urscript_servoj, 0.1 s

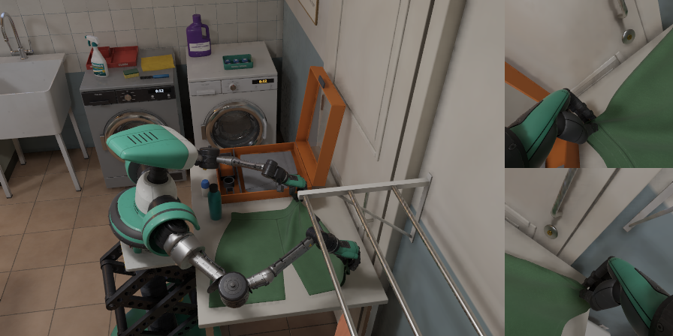R joints 70 64 -47 86 53 -61 30, 658 -425 124, 16 -3 -99, 97 -19 17, 0, tips 19 36 124, 22 51 126, 4 46 125, -12 47 121, -28 49 109. L joints 79 17 -64 84 30 -74 48, 657 -15 92, 17 0 -99, -97 18 -16, 1, tips 17 -34 124, 21 -51 126, 4 -50 126, -13 -47 121, -27 -49 109. Torso joints 182. Base. Camera -34 -1335 1418, 27 74 -62, 94 -35 -1
servoj([1.2274, 1.1148, -0.8269, 1.5082, 0.9301, -1.0709, 0.5314]) # right
rq_move(255) # right
set_thumb([0.019, 0.036, 0.124]) # right
set_index([0.022, 0.051, 0.126]) # right
set_middle([0.004, 0.046, 0.125]) # right
set_ring([-0.012, 0.047, 0.121]) # right
set_little([-0.028, 0.049, 0.109]) # right
servoj([1.3782, 0.2930, -1.1235, 1.4671, 0.5280, -1.2980, 0.8381]) # left
rq_move(253) # left
set_thumb([0.017, -0.034, 0.124]) # left
set_index([0.021, -0.051, 0.126]) # left
set_middle([0.004, -0.050, 0.126]) # left
set_ring([-0.013, -0.047, 0.121]) # left
set_little([-0.027, -0.049, 0.109]) # left
set_torso([0.182])
set_base([0.000, 0.000, 0.0000])

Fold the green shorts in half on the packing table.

servoj([1.2020, 1.1832, -0.8066, 1.6121, 0.9345, -1.0549, 0.5702]) # right
set_thumb([0.022, 0.081, 0.097]) # right
set_index([0.017, 0.023, 0.110]) # right
set_middle([0.006, 0.034, 0.117]) # right
set_ring([-0.012, 0.047, 0.122]) # right
set_little([-0.027, 0.049, 0.109]) # right
servoj([1.4075, 0.2854, -1.1661, 1.4757, 0.4754, -1.3410, 0.8894]) # left
rq_move(255) # left
set_thumb([0.022, -0.080, 0.097]) # left
set_index([0.018, -0.023, 0.110]) # left
set_middle([0.005, -0.035, 0.117]) # left
set_ring([-0.012, -0.047, 0.121]) # left
set_torso([0.183])
